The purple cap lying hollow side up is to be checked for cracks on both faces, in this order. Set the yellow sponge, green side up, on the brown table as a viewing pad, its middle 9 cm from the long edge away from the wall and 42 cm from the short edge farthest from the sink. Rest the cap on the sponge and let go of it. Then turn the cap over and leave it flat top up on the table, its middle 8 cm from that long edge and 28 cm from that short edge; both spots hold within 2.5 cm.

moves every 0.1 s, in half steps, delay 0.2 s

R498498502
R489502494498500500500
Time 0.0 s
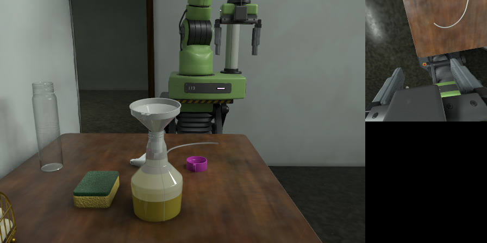C514 R539503463500600500400500501094e522408515

R472510480492500499500
R454520463488500500500
R437528451484498499500
R428534441480498499500
R421536436478500500500
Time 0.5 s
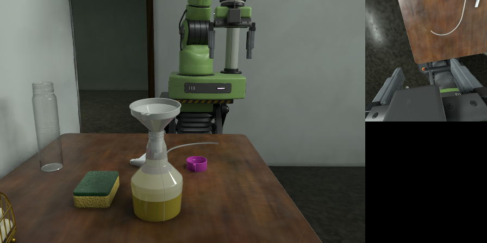C514 R533506457500600495400500501094e521409513

R416538432478500502500
R418538432478498500500
R418538430476498500500
R418536432476500500500
R418536432476500500500
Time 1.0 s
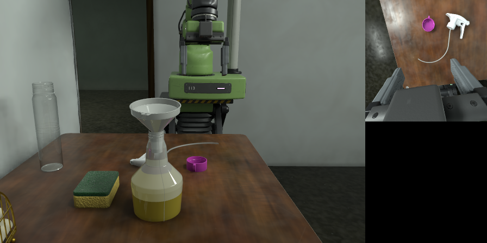C514 R513517440501597476400500499094e516413502

R418538432478500500500
R420538432478498500500
R422538432476498500500
R420538432476498500500
R420540432478500500500
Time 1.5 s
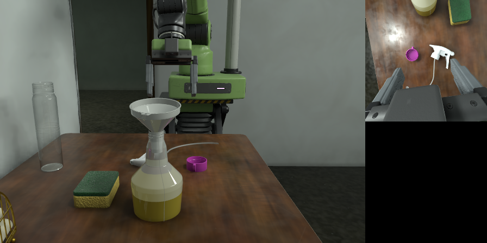C514 R492527422501591458400500498094e506423489

R422540432478500500500
R426542431478498500500
R426542431478498500500
R428542433478498500500
R437542437480500499500
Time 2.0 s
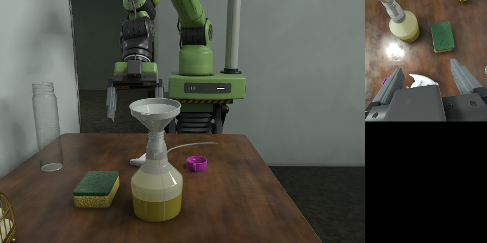C514 R472538404502581442400500497094e491440478

R448540444484500499500
R466538455488500498500
R482536464
R494524477496500501500
R498510490
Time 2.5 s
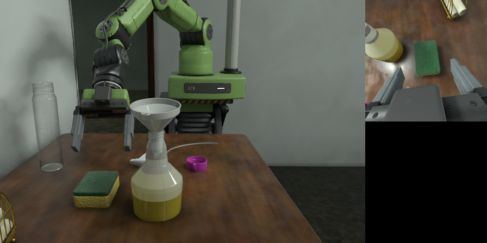C514 R459549390503573431400501496094e478461473

hold
hold
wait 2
R502496502
R502494502
hold
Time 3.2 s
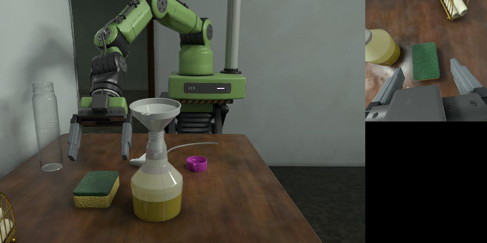C514 R458552388502572431400500496094e477467472

hold
R500500500
R502516489
R504536477500500500497
R505550469
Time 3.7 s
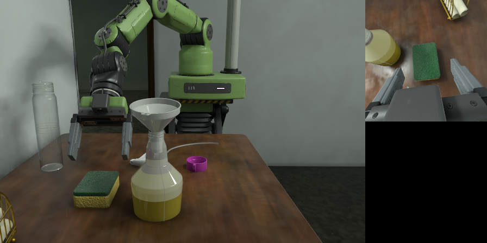C514 R458552387502572431400500496094e477467471

R503550467500500500496
R504540473
R503528481
R501514492
hold
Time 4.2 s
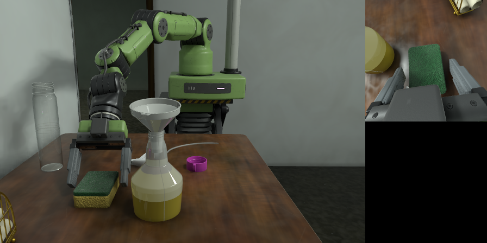C514 R459564379503572431400500496090e477483469

hold
R500496502498500500464
hold
hold
hold
hold
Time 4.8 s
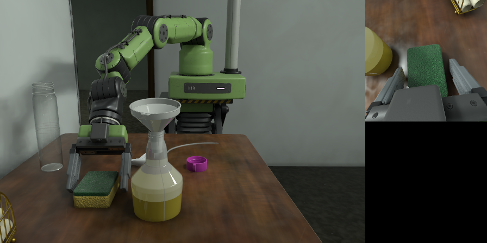C514 R459565379503572430400500496090e478487469

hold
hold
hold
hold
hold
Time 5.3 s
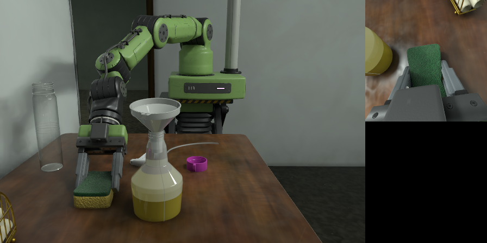C514 R459565379503572430400500496056e477487469

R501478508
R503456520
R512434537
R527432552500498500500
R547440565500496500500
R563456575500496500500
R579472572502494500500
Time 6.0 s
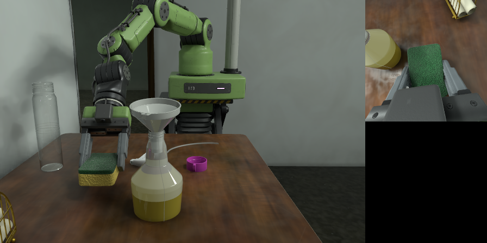C514 R462555385503572430400500496063e479469470

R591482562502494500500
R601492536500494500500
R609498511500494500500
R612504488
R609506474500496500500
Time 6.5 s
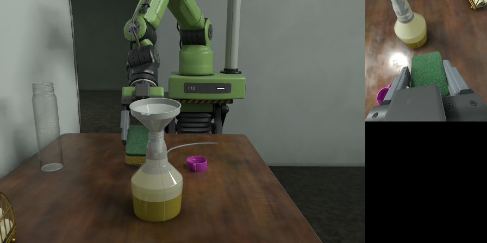C514 R482548401506572431400500492067e489450472

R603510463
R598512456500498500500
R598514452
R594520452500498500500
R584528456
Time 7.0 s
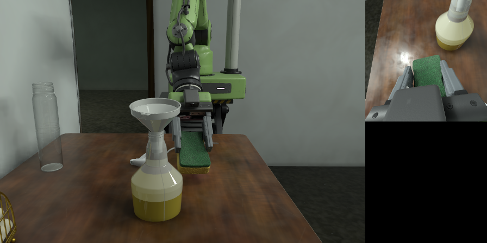C514 R509550393508572431401500488055e506452467

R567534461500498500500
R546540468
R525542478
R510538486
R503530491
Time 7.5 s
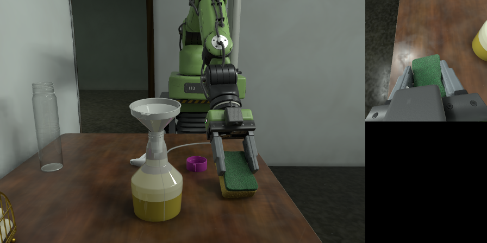C514 R529559382509572431401500487055e519465463

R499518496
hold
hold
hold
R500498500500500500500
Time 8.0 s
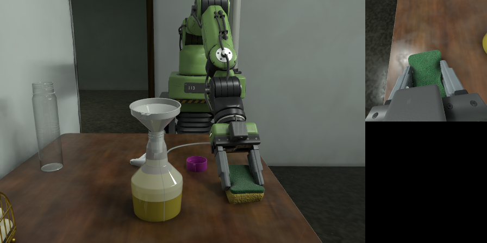C514 R530564380509572431401500487056e520472462

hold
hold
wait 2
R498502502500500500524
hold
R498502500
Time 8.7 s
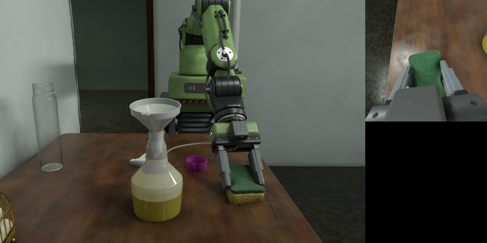C514 R530564380508572431401500487056e520471462

hold
hold
hold
R497492505
R496480513
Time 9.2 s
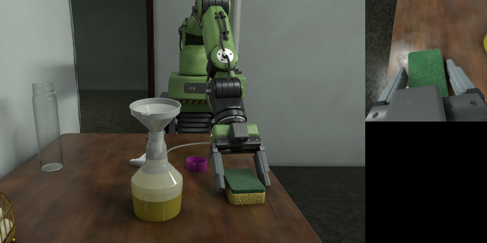C514 R530565380508572431401500487080e520472462

R494466525502498498500
R485452545
R473448561502498500500
R459456575504498501500
R451468583506496501500
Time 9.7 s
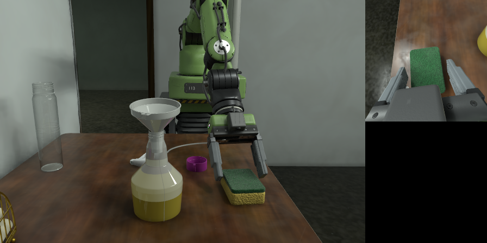C514 R529559385510572431401500487080e519464463

R443482586506496501500
R443490584506496501500
R448494577506496501500
R456496566508496501500
R462498555508494501500
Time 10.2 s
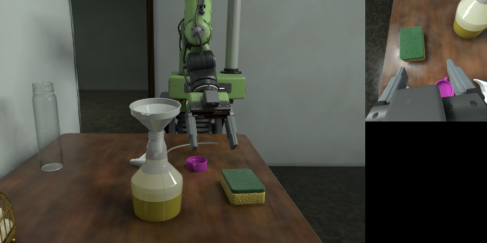C514 R517552405510575435401500484080e510448469

R470498541506494501500
R483498523
hold
hold
hold
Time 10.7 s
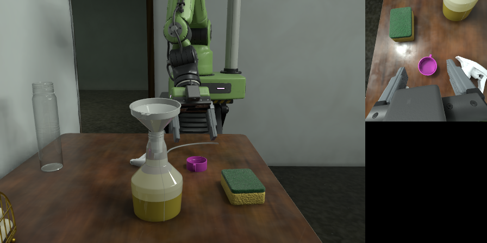C514 R509551417512578439402500480080e502444472

hold
R498498502
R496498503
hold
hold
hold
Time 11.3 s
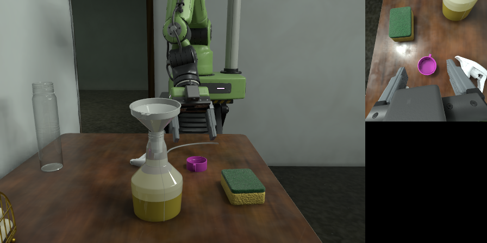C514 R508552417512579439402500480080e502444472

R503518493502500500495
R505538483502500500490
R508552476500500500500
R507550479498500500486
R505540483
R502528488
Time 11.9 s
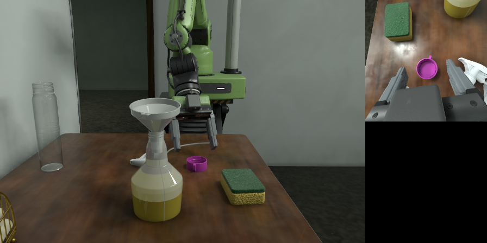C514 R509558414512579440402500480072e503450469

hold
R500502500
hold
R498498502500500500480
hold
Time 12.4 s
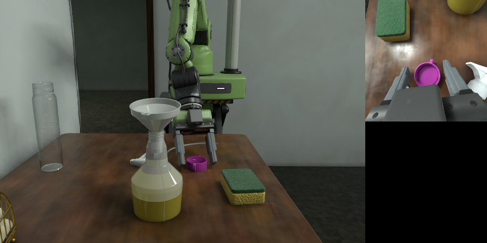C514 R510565411512579440402500480066e503457466

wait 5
R500498502500500500497
hold
hold
R500474502
R504450497500498500500
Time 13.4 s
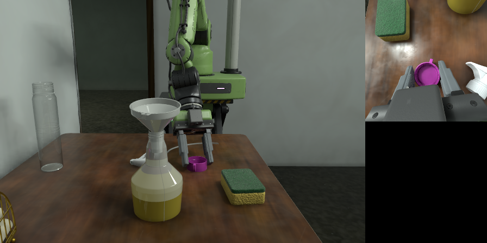C514 R510565411512579440402500480048e503457466

R520436472500490500500
R540440447500480500500
R556452422500472498500
R563466411500470500500
R561482411500470500500
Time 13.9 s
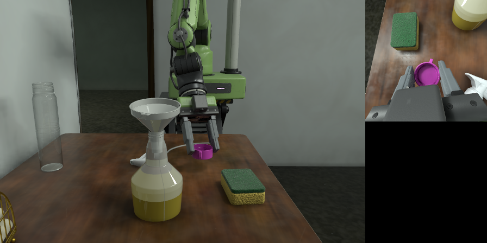C514 R514555406516579441404500473048e505450469

R558494418500472500500
R544510436500478498500
R533522454498486498500
R518528473498494500500
R508526489
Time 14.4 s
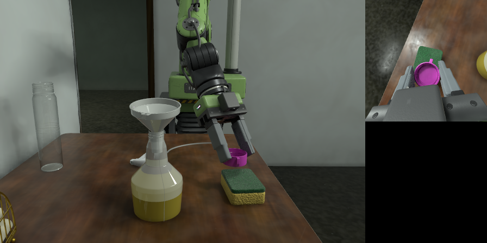C514 R529551384531579447413500450048e508462464

R502516498
hold
hold
hold
R498496502500500500524
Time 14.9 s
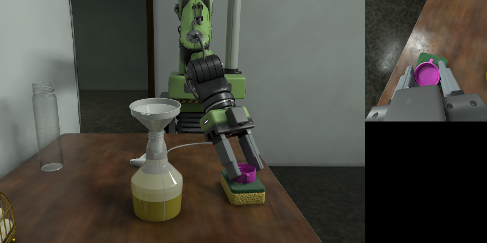C514 R532557380532579447415500448048e509471462

hold
hold
hold
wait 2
R495488507498498498500
R490474514495494497500
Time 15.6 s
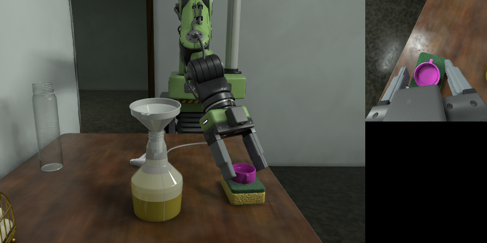C514 R532557380532579448415500448072e509470462

R485462519491490493500
R485464519484482488500
R482468517479478485503
R484474517479476483500
R486476514481476481505
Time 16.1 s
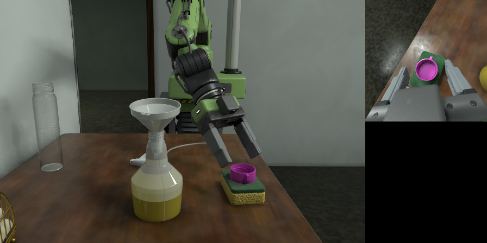C514 R529550384541572445420500440072e504465463

R488480512483478482500
R489482510485480484500
R493486509488484488500
R495490509492490491500
hold
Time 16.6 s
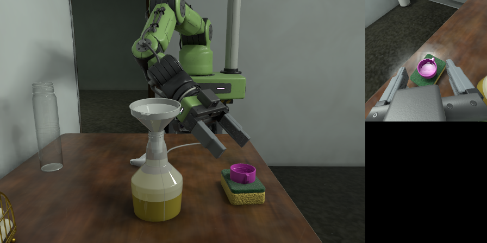C514 R526546386561556445433500426077e490472465

hold
hold
R507516495500500500495
R518534485498500500488
R525544480
R525542480500500500485
